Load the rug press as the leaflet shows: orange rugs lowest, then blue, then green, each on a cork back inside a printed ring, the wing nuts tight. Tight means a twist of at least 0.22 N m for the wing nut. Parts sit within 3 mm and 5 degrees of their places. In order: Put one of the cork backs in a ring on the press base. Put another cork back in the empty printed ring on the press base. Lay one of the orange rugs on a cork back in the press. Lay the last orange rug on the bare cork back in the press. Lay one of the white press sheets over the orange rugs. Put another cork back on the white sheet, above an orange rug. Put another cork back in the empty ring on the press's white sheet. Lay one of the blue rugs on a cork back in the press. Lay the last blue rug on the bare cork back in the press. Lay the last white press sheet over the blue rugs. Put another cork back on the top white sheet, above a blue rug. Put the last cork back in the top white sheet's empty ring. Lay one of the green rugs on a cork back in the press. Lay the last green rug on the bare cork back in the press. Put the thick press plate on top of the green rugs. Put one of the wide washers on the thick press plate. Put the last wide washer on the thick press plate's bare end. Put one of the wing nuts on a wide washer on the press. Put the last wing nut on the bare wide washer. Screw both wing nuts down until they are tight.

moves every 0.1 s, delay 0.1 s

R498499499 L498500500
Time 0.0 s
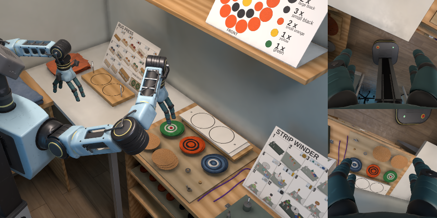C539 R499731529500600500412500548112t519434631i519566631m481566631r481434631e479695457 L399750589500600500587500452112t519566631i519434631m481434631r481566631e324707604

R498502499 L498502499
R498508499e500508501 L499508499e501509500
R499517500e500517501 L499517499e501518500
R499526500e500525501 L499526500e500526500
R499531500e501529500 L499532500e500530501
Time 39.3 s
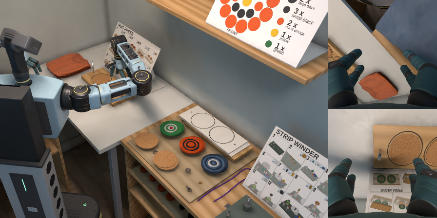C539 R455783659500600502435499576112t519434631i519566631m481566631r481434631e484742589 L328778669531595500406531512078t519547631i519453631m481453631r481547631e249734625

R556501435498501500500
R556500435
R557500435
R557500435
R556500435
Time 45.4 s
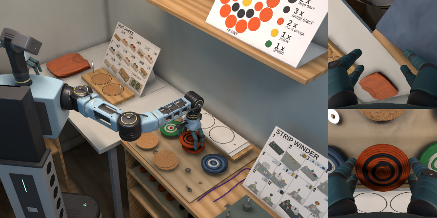C539 R538794564500600500440500580098t519444632i519558632m481561631r481440631e472744525 L328777669531595500406531512078t519547631i519453631m481453631r481547631e249734626

R480457521500499500500
R472467529500493500500
R468481534500486501500
R463493540500482501500e501492502
R458498546500481501500
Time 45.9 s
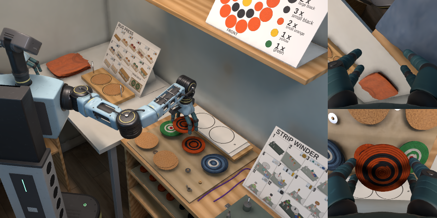C539 R528782575501600500432501573098t519444632i519558632m481561631r481440631e472742525 L328778669531595500406531512078t519547631i519453631m481453631r481547631e249734626

R454499550500482501500
R452499551501482501500
R452499552501483501500
R453500552501483501500
R453500552501483501500
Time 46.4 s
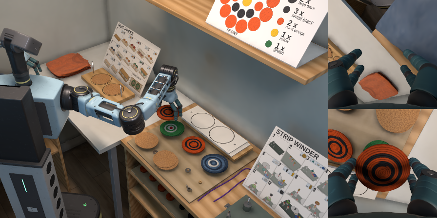C539 R508782599501600499414501551098t519444632i519558632m481561631r481440631e476740531 L328778669531595500406531512078t519547631i519453631m481453631r481547631e249734626

R452500552501482501500
R452499552501482501500
R452499551501482501500
R453499552501483501500
R452500552501483501500
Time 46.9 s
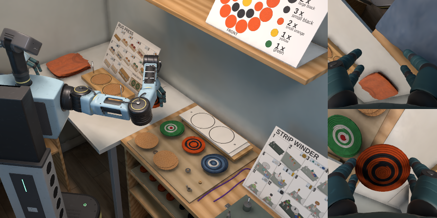C539 R488782622500600500404500527098t519444632i519558632m481561631r481440631e483740547 L328778669531595500406531512078t519547631i519453631m481453631r481547631e249734626

R452500552500483500500
R452500551500482500500
R453499551501482500500
R453499551501483501500e499503562 Le500500500
R453499551501483501500e493501563
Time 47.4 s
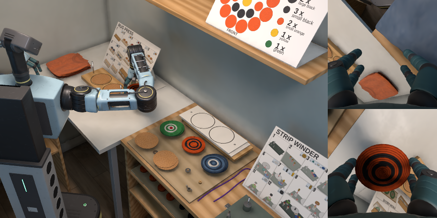C539 R468782644500600499400500501098t519444632i519558632m481561631r481440631e487743572 L328778669531595500406531512078t519547631i519453631m481453631r481547631e249734626

R453499552501483500500e488499563
R453499552501483500500e483500563
R453499552501483500500e478500560
R453499551501483500500
R453500551502483500500
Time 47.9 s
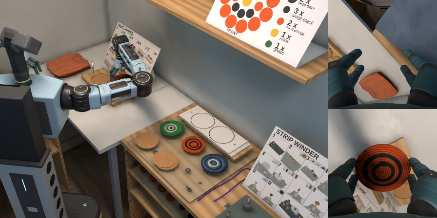C539 R448782667500600499403500476098t519444632i519558632m481561631r481440631e479743600 L328778669531595500406531512078t519547631i519453631m481453631r481547631e249734626

R452499551502482500500
R453499551502482500500
R453499551501483500500
R454500550501483500500
R458503545502483500500
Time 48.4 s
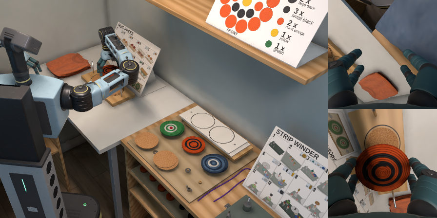C539 R428782690500600498412499452098t519444632i519558632m481561631r481440631e460742622 L328778669531595500406531512078t519547631i519453631m481453631r481547631e249734625

R464509539502483500500
R472525531502488500500
R479541524
R488547515e480517507
R495541507e491515502
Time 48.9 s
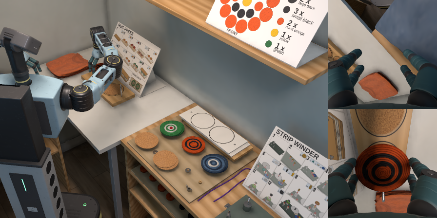C539 R416791703499600498421499438098t519444632i519558632m481561631r481440631e444743632 L328778669531595500406531512078t519547631i519453631m481453631r481547631e249734625

R500526501e498508501
Re500505500
hold
R501500499
hold
R501501499r500513503
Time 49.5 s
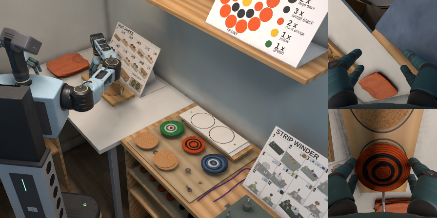C539 R415800704500600500421500438098t519444632i519558632m481561631r481440631e443747632 L328778669531595500406531512078t519547631i519453631m481453631r481547631e248734625

R500507498501499500500
R500514497
R501517497
R501516497t500504500i500494501m500491502r500509502
R501511498t500501501i500498501m500497501r500503501
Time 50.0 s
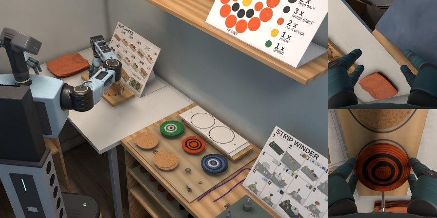C539 R415805704500600500422500438098t519444632i519558632m481561631r481441631e443750632 L328778669531595500406531512078t519547631i519453631m481453631r481547631e248734625

Rt500499500i500501500m500501500r500499500
Rt500497500i500503500m500503500r500497500
Rt500495500i500504500m500504500r500495500
Rt500491500i500506500r500495500
Rt500493500
